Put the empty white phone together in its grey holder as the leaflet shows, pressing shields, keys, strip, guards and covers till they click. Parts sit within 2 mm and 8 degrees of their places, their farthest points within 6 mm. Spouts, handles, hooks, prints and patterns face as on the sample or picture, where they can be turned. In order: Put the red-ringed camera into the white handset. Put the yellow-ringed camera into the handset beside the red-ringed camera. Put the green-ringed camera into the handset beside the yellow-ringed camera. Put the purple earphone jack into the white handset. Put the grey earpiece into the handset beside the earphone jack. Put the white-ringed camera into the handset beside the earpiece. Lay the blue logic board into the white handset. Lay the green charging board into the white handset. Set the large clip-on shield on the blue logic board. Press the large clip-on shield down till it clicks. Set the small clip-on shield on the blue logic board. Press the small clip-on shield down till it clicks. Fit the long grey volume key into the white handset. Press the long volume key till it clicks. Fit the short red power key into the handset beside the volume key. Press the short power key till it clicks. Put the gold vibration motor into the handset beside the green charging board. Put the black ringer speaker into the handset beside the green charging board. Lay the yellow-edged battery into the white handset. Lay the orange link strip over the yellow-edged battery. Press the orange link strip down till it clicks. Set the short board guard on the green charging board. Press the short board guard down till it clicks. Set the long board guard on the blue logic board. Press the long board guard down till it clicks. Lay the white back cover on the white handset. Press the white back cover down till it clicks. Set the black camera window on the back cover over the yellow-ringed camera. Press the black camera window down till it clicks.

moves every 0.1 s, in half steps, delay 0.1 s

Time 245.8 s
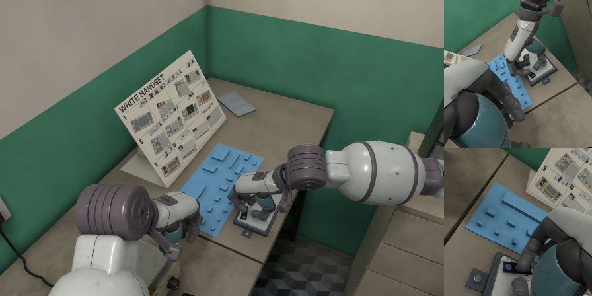C541 R521690403498600501417498556002t524542633i527573632m509554592e659646386 L481654355500600501455501411030t521467653i530417655m506417654e463650233

R504534498i498503506
Ri498504507
Ri498505507
Ri498506508
hold
R504538496i497507509
R504544498
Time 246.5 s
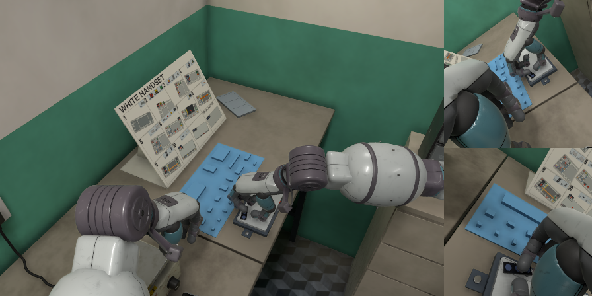C541 R521690403497600501417497556001t524542633i527573633m509554592e659646386 L481654355500600501455501411030t521467653i530417655m506417654e463650233

R504548498i497508509
R504552496i497509509
R506554496i497510510
Ri497511511
Ri496512511
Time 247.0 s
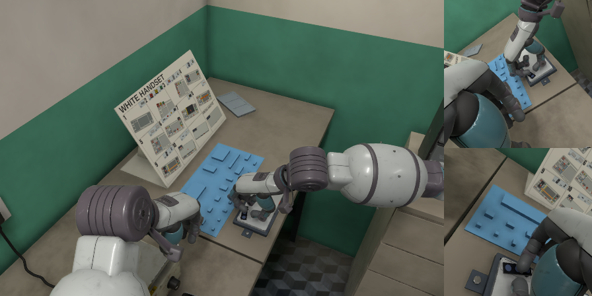C541 R521690403496600502417495556001t524542633i527572633m509554592e659647385 L481654355500600501455501411030t521467653i530417655m506417654e463650233

Ri496513511
hold
R506548496i496514511
R504540496
R504532498
R504522498i496514510
R504514498
R502508500
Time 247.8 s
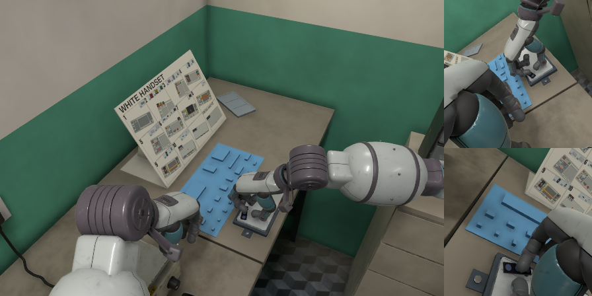C541 R521689402497600501417497556002t524542633i527574635m509554592e659646386 L481654355500600501455501411030t521467653i530417655m506417654e463650233

R500500502i497513507
R500494502
R500492504i498507503
R502488510i499502500
R502488514i501496497
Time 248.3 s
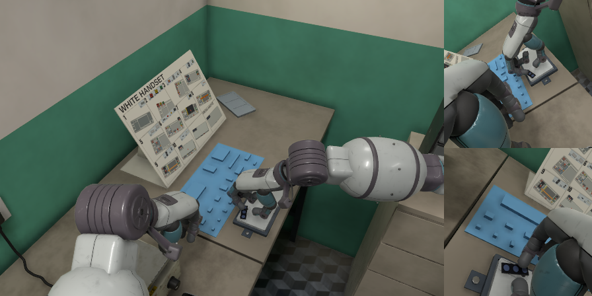C541 R521687403499600500417499556008t524542633i524586643m509554592e659644387 L481654355500600501455501411030t521467653i530417655m506417654e463650233

R504494512i502491494
R502500510i502491494
Ri501494496
R500502502
hold
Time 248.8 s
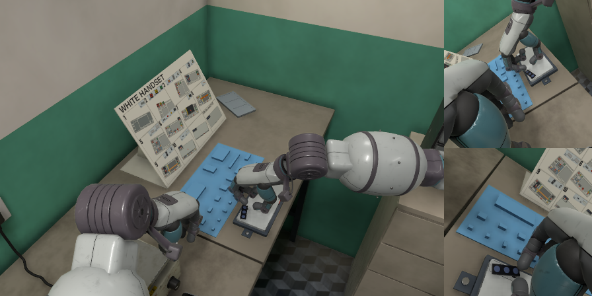C541 R522685405500600500417500556003t524542633i526577636m509554592e659642388 L481654355500600501455501411030t521467653i530417655m506417654e463650233

Ri500499500
hold
R500502500500498500500t500498500i500501500
R498502498500488502500
R496502496502478504500
R496504496502472506500
R496508496502470506500
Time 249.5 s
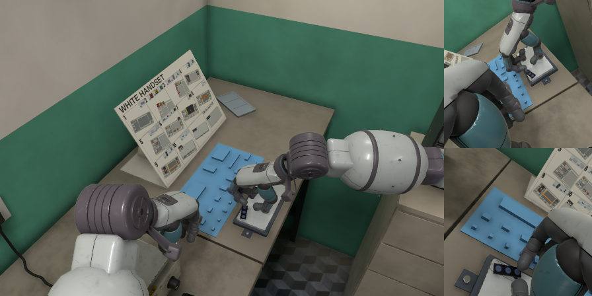C541 R521685405499600501413498549005t524540633i526577636m509554592e660640389 L481654355500600501455501411030t521467653i530417655m506417654e463650233

R494508496502476506500
R492506496500482504500
R490508496500486502500
R490508496500488502500
R492508496500490502500
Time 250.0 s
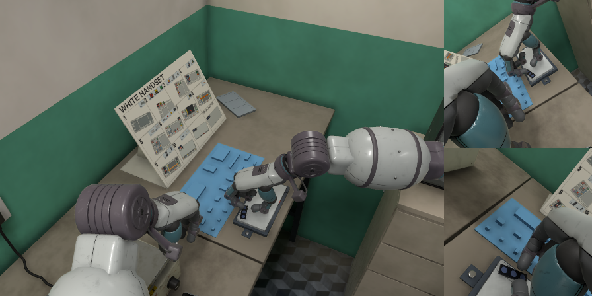C541 R519687404494600502405494530005t524540633i526577636m509554592e662636390 L481654355500600501455501411030t521467653i530417655m506417654e463650233

R492506496
R492508496
R492510496
R496508498
R498506500
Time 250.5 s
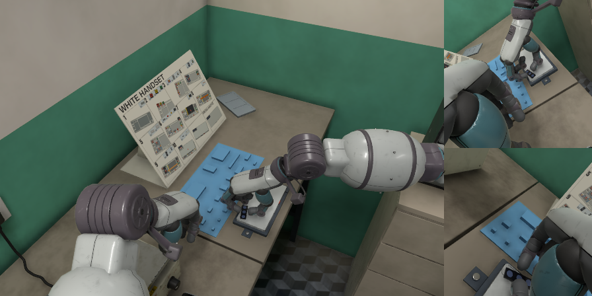C541 R517689403494600502404493526005t524540633i526577636m509554592e660638390 L481654355500600500455500411030t521467653i530417655m506417654e463650233

R500504500
hold
hold
Rt500503500i500497500
Rt501506500i501495500
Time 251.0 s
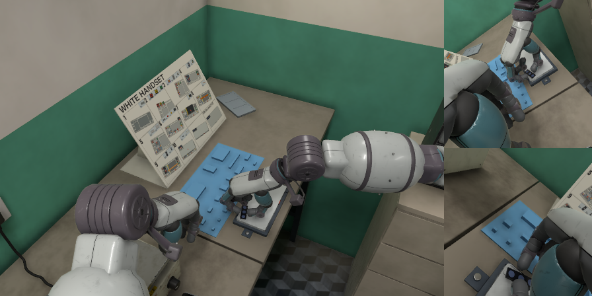C541 R517690403494600502404493526005t524540633i526577636m509554592e660638390 L481654355500600501455501411030t521467653i530417655m506417654e463650233

Ri501495500
Rt501500500i501494500
Rt500500499i500498499
Rt500503497i500496497m500500497
Rm500499496
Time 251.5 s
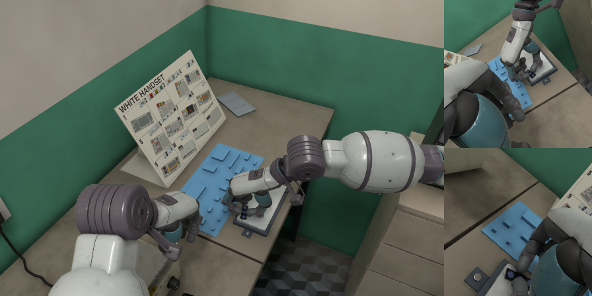C541 R517689403494600502404493526001t524542634i527572636m509554592e660638390 L481654355500600501455501411030t521467653i530417655m506417654e463650233

Rt501505498i501496498
Rm500500496
Rm500500496
Rm500500496
R500500500500504500500m500500496
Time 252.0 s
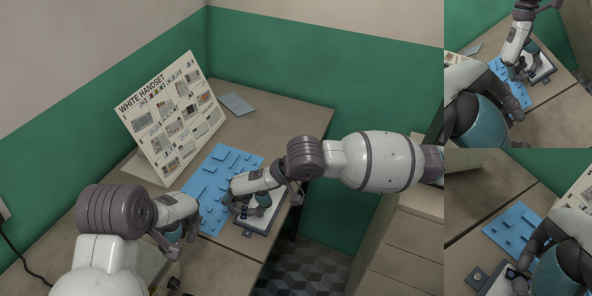C541 R517690403494600502404493526001t524542633i527573636m509554586e660638390 L481654355500600501455501411030t521467653i530417655m506417654e463650233

R500498500500516500500
R500496500500524500500
R500496500500528500500m500501498
R500498500500528500500
R500500500502528500500
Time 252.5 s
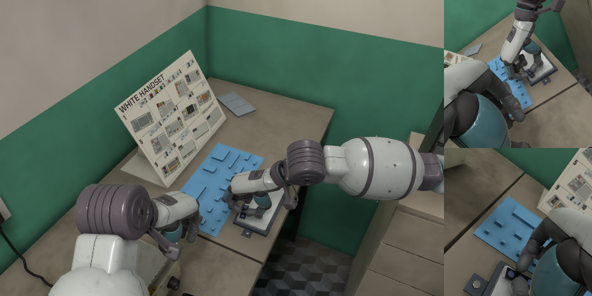C541 R517689403494600503410493542001t524542633i527573636m509555582e659644387 L481654355500600500455501411030t521467653i530417655m506417654e463650233

R498500500502524500500
R498500500502514500500
R500500500
hold
hold
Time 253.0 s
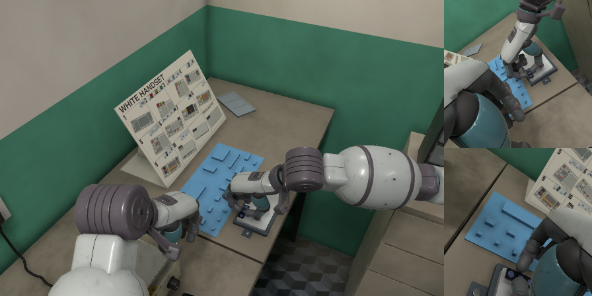C541 R517689403494600504416493554001t524542633i527573636m509555581e657650384 L481654355500600501455501411030t521467653i530417655m506417654e463650233

hold
R500504500498500498500
hold
R500504500
hold
hold
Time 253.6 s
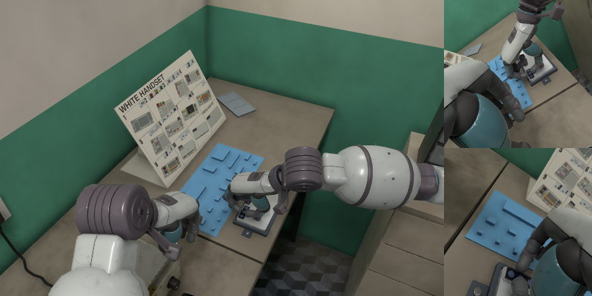C541 R517690403495600504416494554001t524542633i527573636m509555581e657650385 L481654355500600500455501411030t521467653i530417655m506417654e463650233

Rt500504499
R500500500t500501499i500498499
Rt500499500i500501500
hold
Rt500499500i500502500
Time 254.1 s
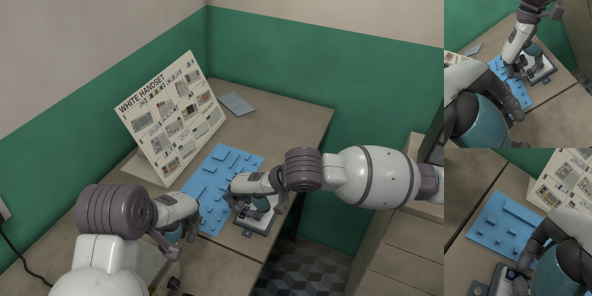C541 R517690403495600503416494554002t524542633i527573636m509555581e657650385 L481654355500600500455501411030t521467653i530417655m506417654e463650233

Rt500499500i500502500m500499504
Rm500500507
Rm500500508
Rm500500507
Ri499500499m500500505
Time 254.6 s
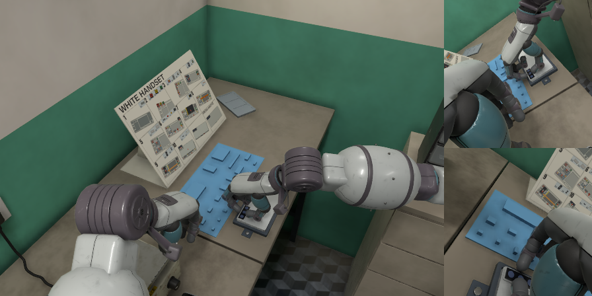C541 R517690403495600504416494554003t524541633i527575636m509554589e657650385 L481654355500600501455501411030t521467653i530417655m506417654e463650233

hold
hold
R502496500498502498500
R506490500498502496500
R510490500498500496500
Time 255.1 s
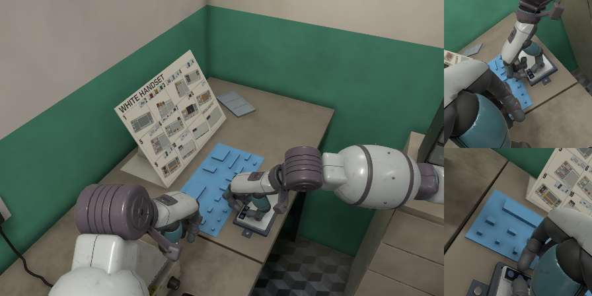C541 R517689403496600503417495555004t524541633i527575635m509554592e657650385 L481654355500600500455501411030t521467653i530417655m506417654e463650233

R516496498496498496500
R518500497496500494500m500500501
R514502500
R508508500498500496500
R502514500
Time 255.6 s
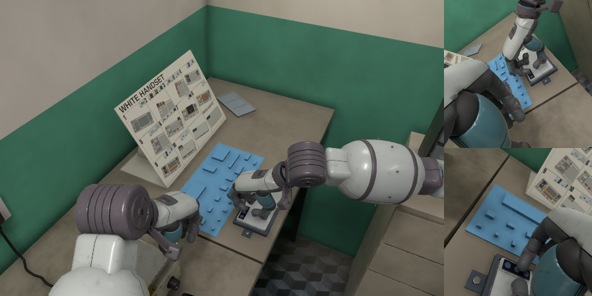C541 R521688403499600501417499555004t524541633i527575635m509554593e658647386 L481654355500600501455501411030t521467653i530417655m506417654e463650233

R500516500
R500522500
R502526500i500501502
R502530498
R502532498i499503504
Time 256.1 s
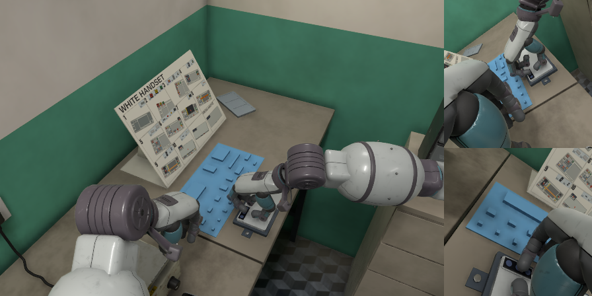C541 R521690403499600501416499555003t524541633i527573632m509554593e658647385 L481654355500600501455501411030t521467653i530417655m506417654e463650233

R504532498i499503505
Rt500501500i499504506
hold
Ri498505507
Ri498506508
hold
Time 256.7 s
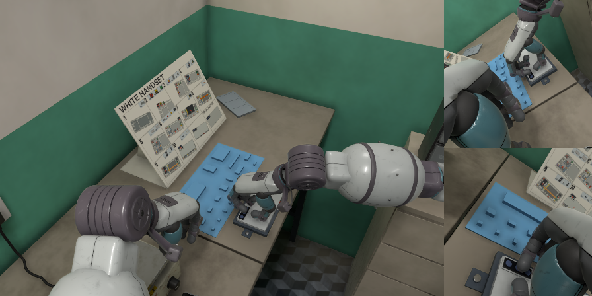C541 R521690403498600501417498555002t524541633i527573632m509554593e659648385 L481654355500600501455501411030t521467653i530417655m506417654e463650233

R504526496i498507508
R504518496i498508508
R502510498i498508508
R502504500t500499500i498509507
R502494500t500496500i497513506
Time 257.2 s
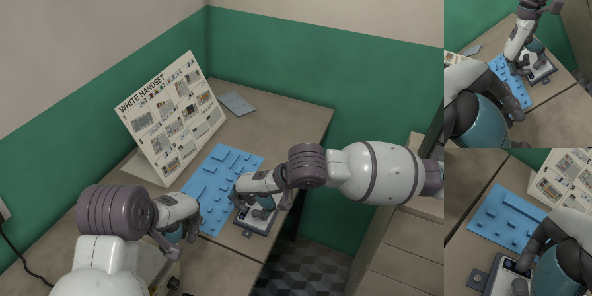C541 R521689403499600500416499555002t524542633i527574636m509554593e659647385 L481654355500600501455501411030t521467653i530417655m506417654e463650233

R500482500t500492500i497518504
R498462502t500490500i497520501
R500442502t500490500i499511496
R502430502t500490502i500501495
R504430504t500494500i501496496
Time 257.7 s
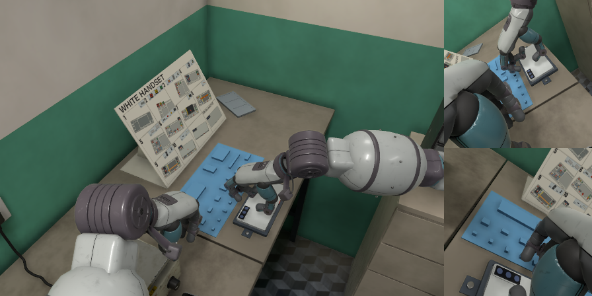C541 R521680403500600500416500555025t524530633i524595638m509554593e658643388 L481654356500600500455501411030t521467653i530417655m506417654e463650233

R511444522
R517464546
R524484561500500500500
R528496567
R526502559
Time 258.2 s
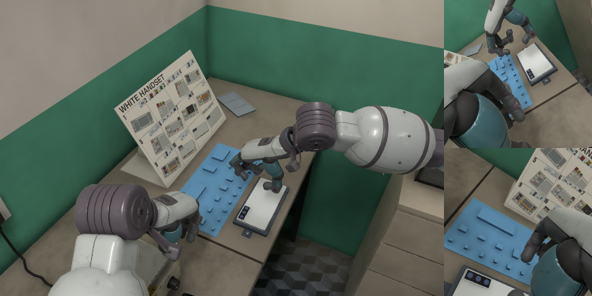C541 R525669413500600500416500555027t524526633i525591635m509554593e660635391 L481654355500600501455501411030t521467653i530417655m506417654e463650233

R521502549
R515500534
R509500520
hold
hold
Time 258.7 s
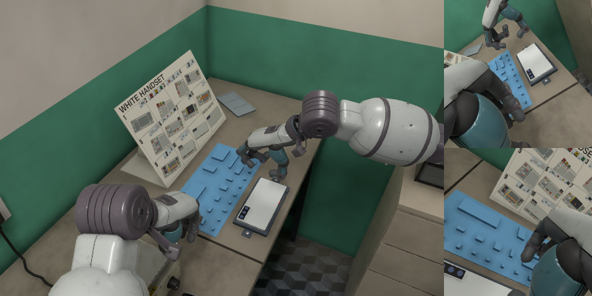C541 R530669422500600500416500555027t524526633i525591635m509554593e663634390 L481654355500600501455501411030t521467653i530417655m506417654e463650233

R500500500
hold
hold
hold
hold
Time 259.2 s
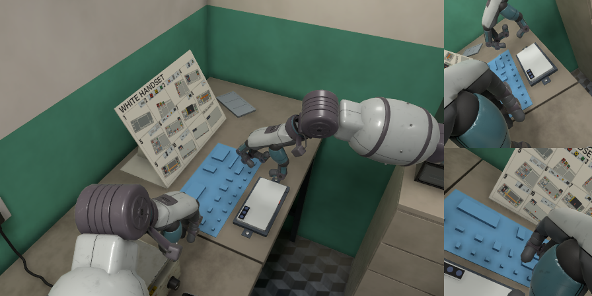C541 R530669423500600500416500555027t524526633i525591635m509554593e663634390 L481654355500600501455501411030t521467653i530417655m506417654e463650233

hold
hold
hold
hold
hold
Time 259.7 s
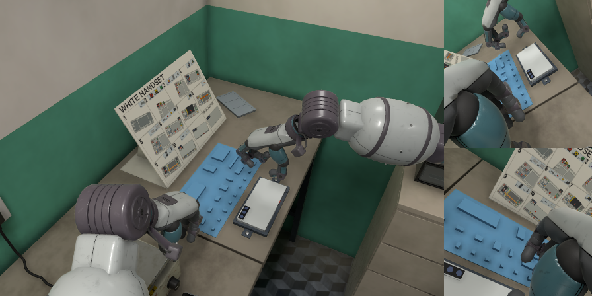C541 R530669423500600500416500555027t524526633i525591635m509554593e663634390 L481654355500600501455501411030t521467653i530417655m506417654e463650233

done
